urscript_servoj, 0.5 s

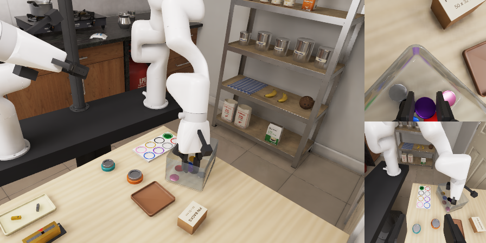R joints 14 -24 -20 127 49 89 -112, 397 -187 1140, -7 84 -53, 98 15 10, 53. L joints 28 22 -3 119 14 24 -6, 578 85 821, 21 -18 -96, -34 -94 10, 31. Camera 1045 -421 1399, -61 59 -52, 66 75 7
servoj([0.2434, -0.4236, -0.3457, 2.2120, 0.8518, 1.5491, -1.9532]) # right
rq_move(104) # right
servoj([0.4891, 0.3921, -0.0562, 2.0750, 0.2405, 0.4109, -0.0997]) # left
rq_move(166) # left

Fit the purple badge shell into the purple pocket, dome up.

servoj([0.2910, -0.3318, -0.3624, 2.3198, 1.0904, 1.4727, -2.0313]) # right
rq_move(148) # right
servoj([0.1822, 0.2708, 0.1781, 2.1311, 0.7741, 0.5513, -0.4692]) # left
rq_move(175) # left
